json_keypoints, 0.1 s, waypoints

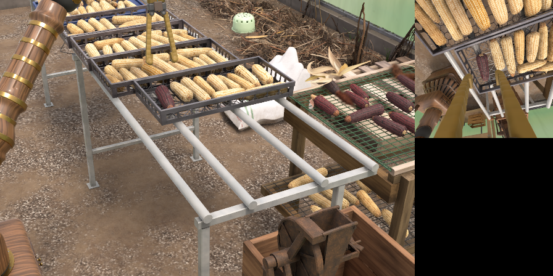R 845 556 1012, -7 -34 -94, 98 -18 -1, 75. Camera 63 -1459 1923, 38 77 -51, 90 -44 0
{"arm": {"points": [853.8, 596.9, 1124.3, 798.6, 564.4, 1012.2, 892.3, 546.8, 1011.6]}}

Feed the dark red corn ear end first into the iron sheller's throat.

{"arm": {"points": [855.0, 602.2, 1108.2, 800.2, 570.6, 995.6, 893.9, 552.9, 995.3]}}
